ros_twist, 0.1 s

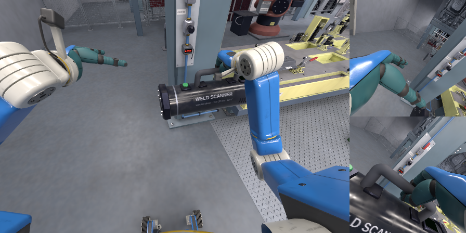R 604 -229 1158, 39 0 -92, 92 0 39, 0, tips 15 40 124, 21 46 124, 5 43 122. L 540 129 1271, 61 -69 -39, -72 -68 9, 96, tips 15 12 123, 21 -106 124, 4 -106 125. Base. Head -6 48. Camera 138 -11 1456, 66 -7 -75, -10 -99 0

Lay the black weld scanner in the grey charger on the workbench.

right_twist: {linear: {x: -0.002, y: -0.009, z: -0.001}, angular: {x: 0.00, y: 0.00, z: 0.00}}
right_gripper: {position: 0.000}
right_thumb: {thumb_x: 0.000, thumb_y: 0.000, thumb_z: 0.000}
right_index: {index_x: 0.000, index_y: 0.000, index_z: 0.000}
right_middle: {middle_x: 0.000, middle_y: 0.000, middle_z: 0.000}
left_twist: {linear: {x: -0.032, y: 0.022, z: 0.003}, angular: {x: 0.00, y: -0.04, z: 0.00}}
left_gripper: {position: 0.096}
left_thumb: {thumb_x: 0.000, thumb_y: 0.000, thumb_z: 0.000}
left_index: {index_x: 0.000, index_y: 0.000, index_z: 0.000}
left_middle: {middle_x: 0.000, middle_y: 0.000, middle_z: 0.000}
cmd_vel: {linear: {x: 0.034, y: 0.027}, angular: {z: 0.09}}
head: {pan: 0.00, tilt: 0.00}
